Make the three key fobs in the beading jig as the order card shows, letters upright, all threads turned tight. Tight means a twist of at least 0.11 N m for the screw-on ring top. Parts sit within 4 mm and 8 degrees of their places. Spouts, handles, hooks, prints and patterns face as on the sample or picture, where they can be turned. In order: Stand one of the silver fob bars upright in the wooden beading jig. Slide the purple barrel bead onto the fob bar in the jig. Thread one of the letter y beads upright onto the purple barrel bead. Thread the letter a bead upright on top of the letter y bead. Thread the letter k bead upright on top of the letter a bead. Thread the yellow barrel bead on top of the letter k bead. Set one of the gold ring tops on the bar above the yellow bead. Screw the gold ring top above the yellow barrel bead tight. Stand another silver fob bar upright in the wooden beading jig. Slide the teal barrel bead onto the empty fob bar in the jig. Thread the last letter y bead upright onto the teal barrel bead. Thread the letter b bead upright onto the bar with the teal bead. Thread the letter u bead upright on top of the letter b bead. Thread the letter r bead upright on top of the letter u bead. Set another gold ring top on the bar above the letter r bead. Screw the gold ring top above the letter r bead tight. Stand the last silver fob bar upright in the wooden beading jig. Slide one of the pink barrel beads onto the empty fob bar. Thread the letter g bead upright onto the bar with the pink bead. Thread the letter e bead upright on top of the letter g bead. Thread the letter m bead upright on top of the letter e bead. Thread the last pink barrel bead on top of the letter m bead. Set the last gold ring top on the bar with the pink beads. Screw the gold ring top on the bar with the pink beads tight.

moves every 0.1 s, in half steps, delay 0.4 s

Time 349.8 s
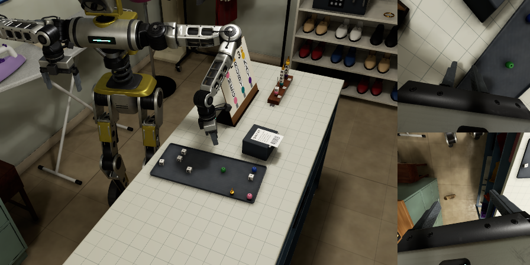C541 R367701551500600500598500482110e301649580 L507768545522597500500500400031e526680600

L444506432494524480500e449522425
L460504452496516487500e462520452
L479502472497508493500e478512476
L492502488498504498500
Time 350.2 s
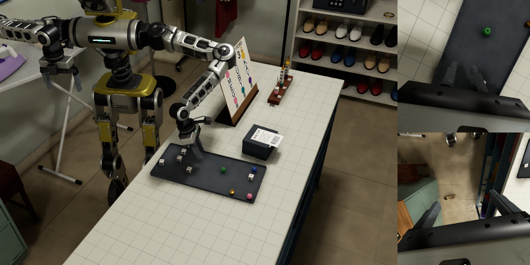C541 R367701551500600500598500482110e301649580 L492770527536593492479500402031e518689579

hold
hold
L500500502
L500508502500502500500
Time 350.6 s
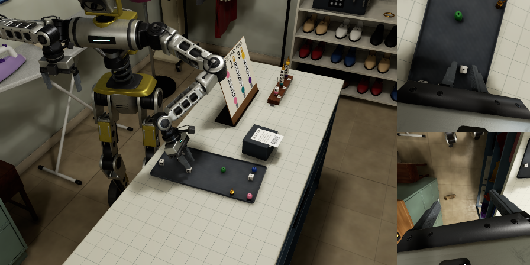C541 R367701551500600500598500482110e301649580 L483771516544588484467500406031e509693567

L500522500500506500500
L500534500500506500500
L500536500
L500526500
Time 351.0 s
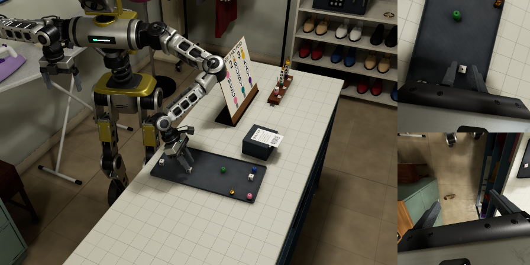C541 R367701551500600500598500482110e301649580 L483771515544588484466500406031e509694567

hold
hold
L500500500500500500480
hold
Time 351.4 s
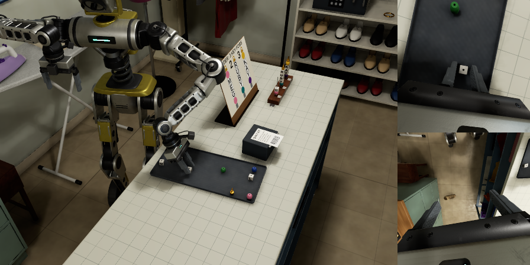C541 R367701551500600500598500482110e301649580 L483778515544588482463500407031e508696566

hold
hold
hold
hold
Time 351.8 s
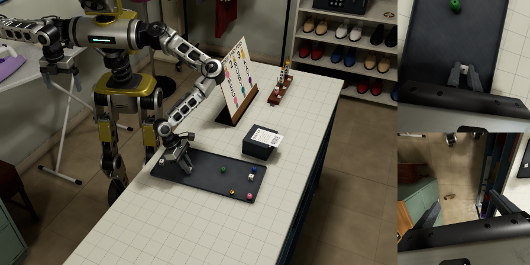C541 R367701551500600500598500482110e301649580 L483779516544588482463500407017e508697566

L500482498
L502464502
L515454517500494502500
L532454535502484502500
L554464557502474502500
L569478576501466504500
L578484584501464504500
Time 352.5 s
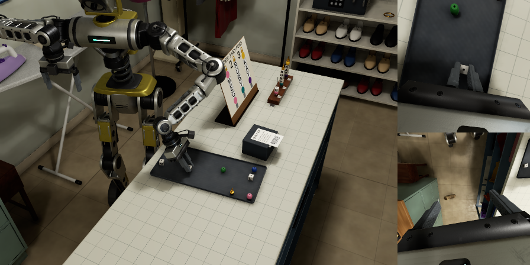C541 R367701551500600500598500482110e301649580 L483775516544588482463500407017e509695567

L580484582502462502500
L580486582502462502500
L580488582500462500500
L580488582500462500500
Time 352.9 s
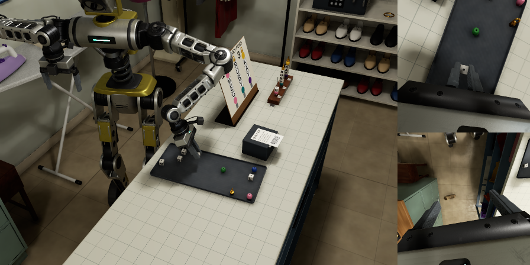C541 R367701551500600500598500482110e301649580 L493767527544589490480499402017e518689578

L580488580502460500500e516470578
L580488580502462500500e509472581
L578488580500462498500
L578488582500464498500
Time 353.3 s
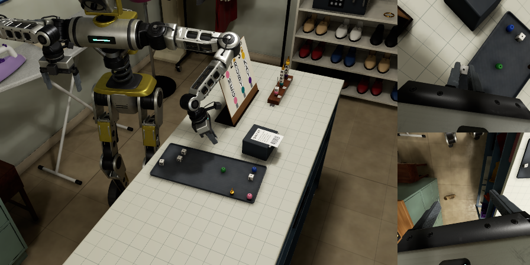C541 R367701551500600500598500482110e301649580 L511764545543590503508499400017e525682596

L578488582500464498500
L578486584502466498500
L578484584503466496500e489480559
L576484584503468496500e487484557
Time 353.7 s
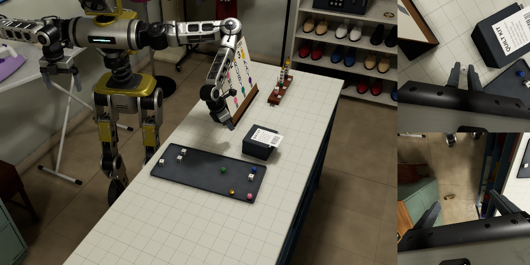C541 R367701551500600500598500482110e301649580 L528761563541590516536500407017e527675613

L572482583502470498500e486486550
L571480585502470498500
L569480586500470498500
L569480588500472498500
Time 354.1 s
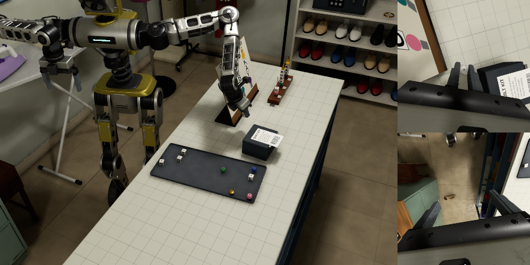C541 R367701551500600500598500482110e301649580 L545758581536589527560500420017e525669627

L567478588502474498500e488496530
L565476588502474500500e489500528
L563476587500474500500e489502524
L563476587500476498500
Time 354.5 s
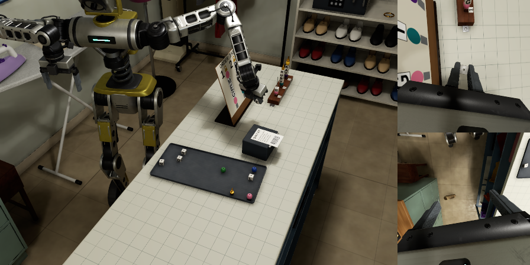C541 R367701551500600500598500482110e301649580 L560754600530589535576500436017e522666637

L558476582500478498500
L543480563500484500500
L527488540500490500500
L513494519
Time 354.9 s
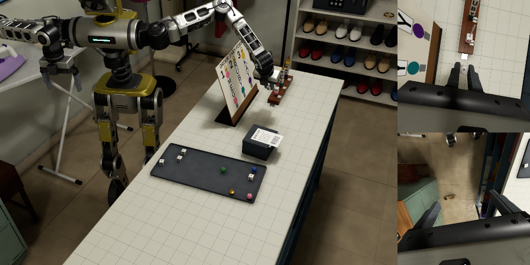C541 R367701551500600500598500482110e301649580 L575749619522588541588500452017e519665643

hold
hold
hold
L506500513
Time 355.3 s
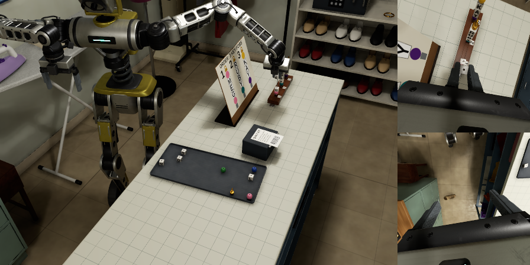C541 R367701551500600500598500482110e301649580 L584745633517589543593500464017e519666644

L510502524
L506506520
L503510507
L500520500
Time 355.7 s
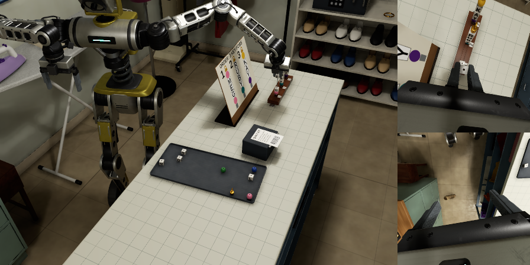C541 R367701551500600500598500482110e301649580 L585745634517588544593500464017e519666644

L500534498e507522495
L500554498e510534492
L500564500
L500554500
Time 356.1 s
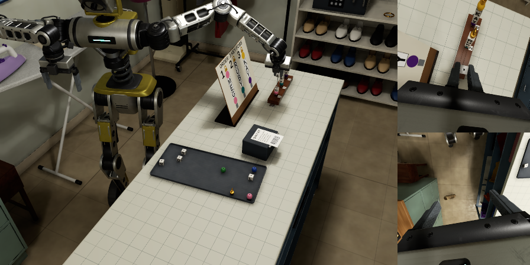C541 R367701551500600500598500482110e301649580 L586747638517588544593500464017e519667644

L500534500
L500516500
hold
hold
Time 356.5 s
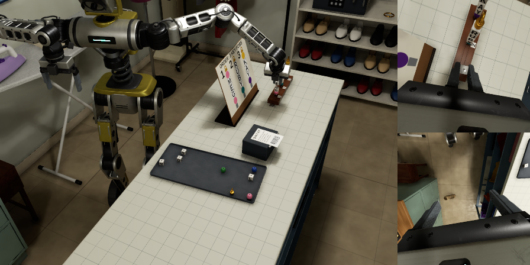C541 R367701551500600500598500482110e301649580 L586758637517588544593500464017e521673642

hold
L500500500500500500513
hold
hold
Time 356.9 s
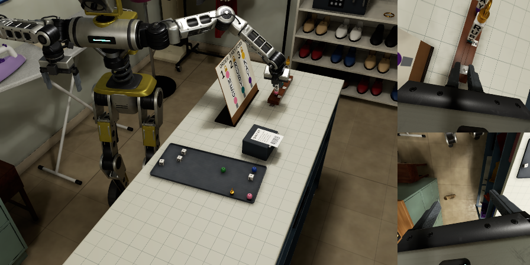C541 R367701551500600500598500482110e301649580 L586761637517588544593500464017e521675641

hold
L498494491
L492486480
L479478459
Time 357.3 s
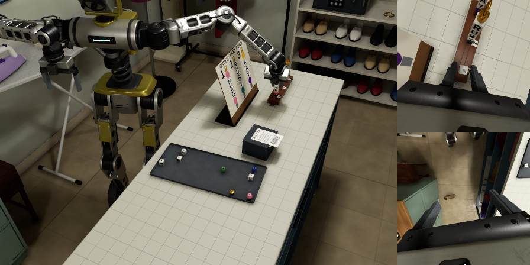C541 R367701551500600500598500482110e301649580 L586761637517588544593500464030e521675641

L462472434496502501500e498476502
L447478417491506504500e495480507
L435494412489510506500e494488509
L429506413487514506493e497494506
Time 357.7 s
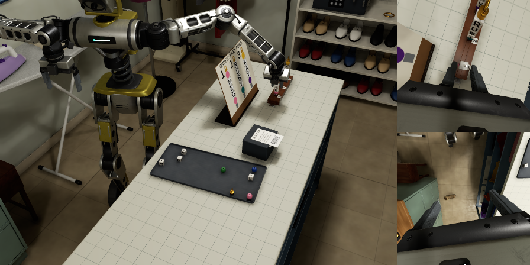C541 R367701551500600500598500482110e301649580 L585759634517588544593500464030e521674641

L427510413487514506500e500496498
L427510413489516506500e503502493
L427510413491518506500e507506485
L425512414493518507500e511508476
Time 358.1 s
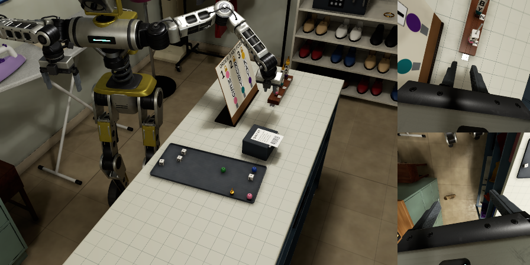C541 R367701551500600500598500482110e301649580 L573756616517592537591500459027e521670642

L424514416495518505500e512506468
L424514418497520504500e514508458
L423514420498522502500e516512450
L421514422500524500500e516516446
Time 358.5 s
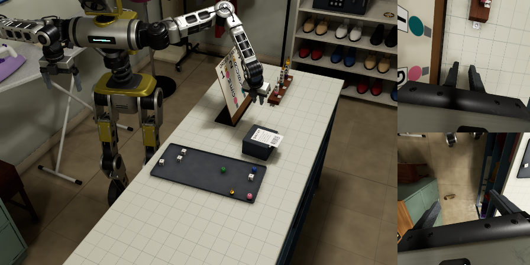C541 R367701551500600500598500482110e301649580 L557758598517595527585499447023e521670640

L421516424500526500500e514520436
L421516424502526498500
L418516426503526496500
L416516429503528494500
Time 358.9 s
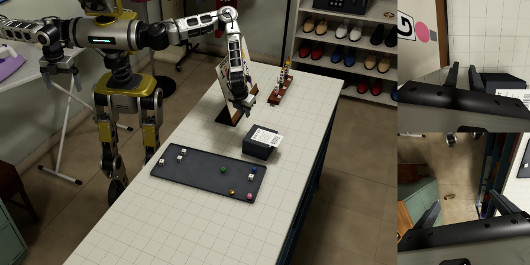C541 R367701551500600500598500482110e301649580 L540761580520596522576500435023e524672631

L415516431505530495500
L415516435505530493500
L414516437506530491500
L412514441504532489500
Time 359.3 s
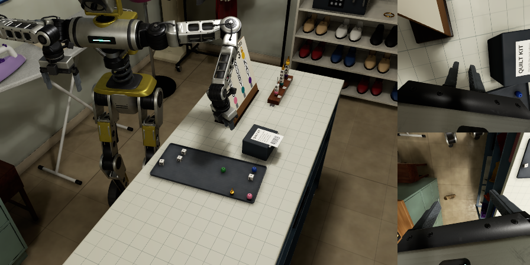C541 R367701551500600500598500482110e301649580 L522765563526595519561500421023e527676615

L409512442505534487500
L406510446505534487500e445530394
L404510449505534485500e434526396
L401506453503534482500e423530402
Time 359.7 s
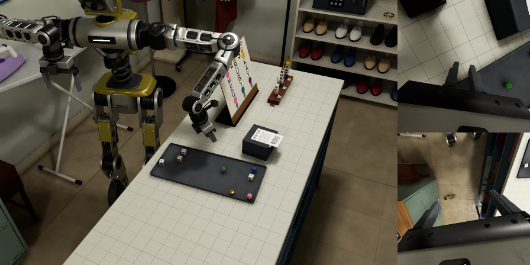C541 R367701551500600500598500482110e301649580 L504768549536592516541500409023e524683593

L400506461501534482500e417532413
L399504465499532482500e409530422
L398500468499530484500e405524431
L413498477501526486500e414518447
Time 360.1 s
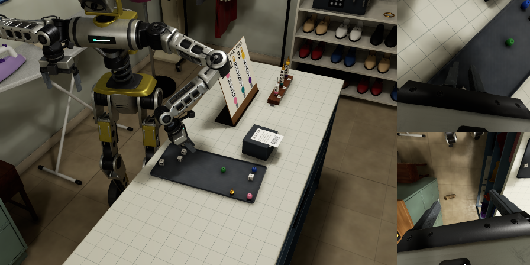C541 R367701551500600500598500482110e301649580 L483770538549587509517500401023e513690570

L437498486500520490500
L465498493499512494500
L486500497
hold
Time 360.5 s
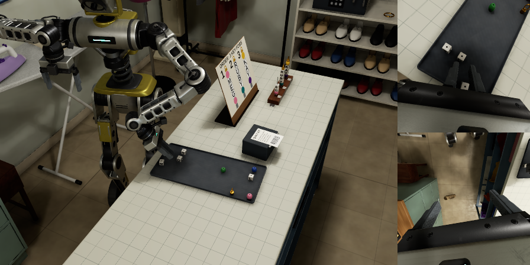C541 R367701551500600500598500482110e301649580 L461771530561579496493500400023e493697553

hold
hold
L501514496
L500530492
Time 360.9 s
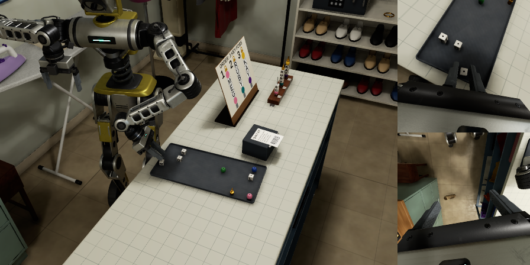C541 R367701551500600500598500482110e301649580 L455771529564576491486500401023e484698548

L499536494
L500532498
L500518500
L500506500
hold
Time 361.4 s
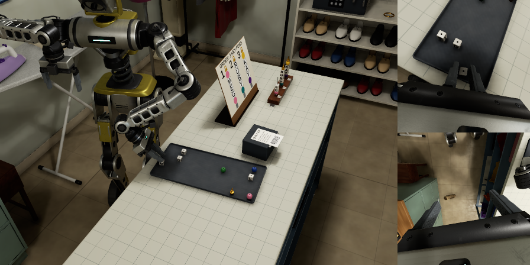C541 R367701551500600500598500482110e301649580 L455774528564576491486500401023e483700548

hold
L500500500500500500487
hold
hold
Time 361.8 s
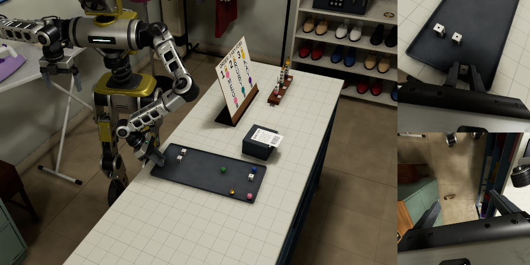C541 R367701551500600500598500482110e301649580 L455778528564576491486500401023e482702548

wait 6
L500500500500500500504
hold
hold
hold
hold
L500484500
L504466501
L517452507499496504500
L534450515500490508500
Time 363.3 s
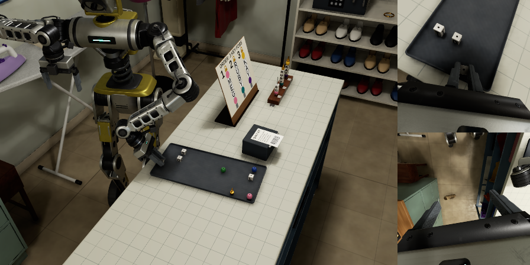C541 R367701551500600500598500482110e301649580 L455778528564576491486500401018e482702548

L560458526502484513500
L583468536501480516500
L592472542501476516500
L591474546501474514500
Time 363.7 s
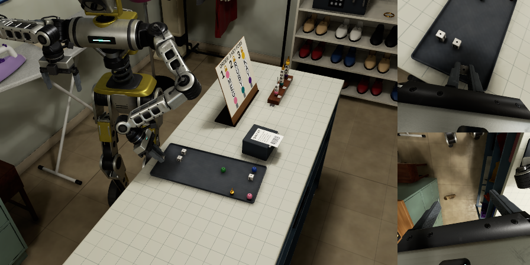C541 R367701551500600500598500482110e301649580 L456772528563577491487499401018e485699549

L591476548500474512500
L590476552500474510500
L590476554499472508500
L587478555499472506500
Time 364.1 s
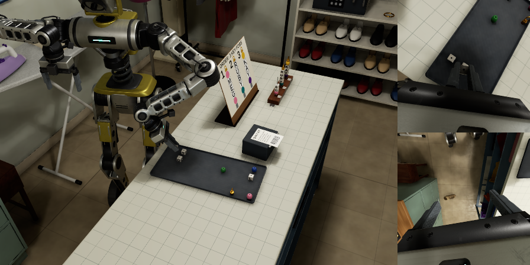C541 R367701551500600500598500482110e301649580 L472764535554584500501499400018e505692561

L587480559499472504500
L586480561500472502500
L586480563500470500500
L583480565500472500500e512484598
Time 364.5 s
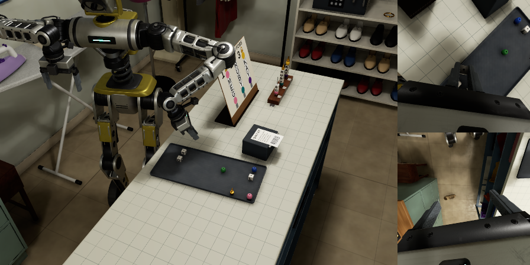C541 R367701551500600500598500482110e301649580 L492759546546588510521500402018e520685582

L583482567502472498500
L581484566502472498500
L581484568503472496500
L580484570503472494500
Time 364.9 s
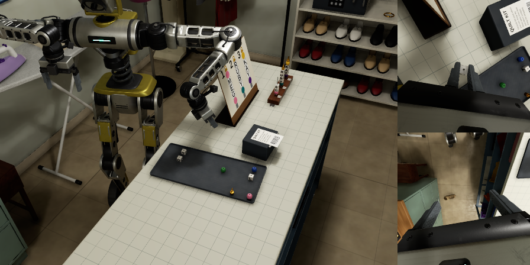C541 R367701551500600500598500482110e301649580 L510754560541589518542500409018e527679605

L580486574503472494500e485492566
L578486574505474495500
L577488576505474495500
L577488576507474493500
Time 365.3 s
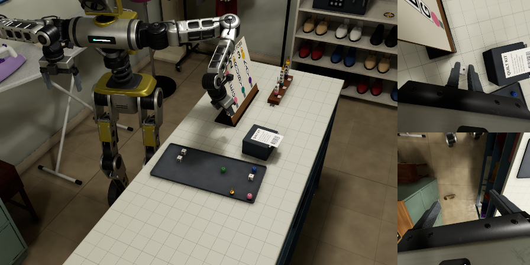C541 R367701551500600500598500482110e301649580 L528750574537589528560500420018e526676624

L575490577507476493500e488494530
L573490577507478493500
L573492579507478495500
L573494579509480496500
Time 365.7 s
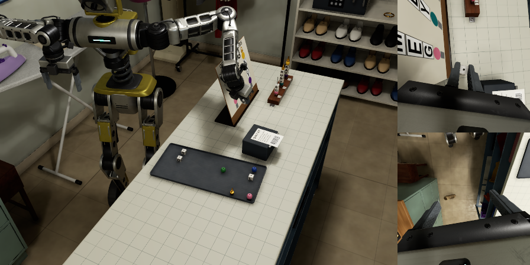C541 R367701551500600500598500482110e301649580 L545747591533587538575500434018e523673637

L573494579509482496500e497500507
L573496579507484493500e499506504
L571498577507486493500e500504500
L564498573509488496500e503506494
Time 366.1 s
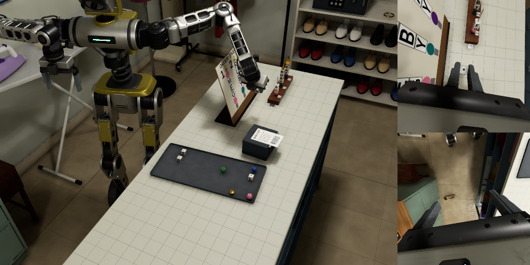C541 R367701551500600500598500482110e301649580 L561745608529583548586500448018e520671643

L549498554507492497500
L532500533502496498500
L515500515
hold
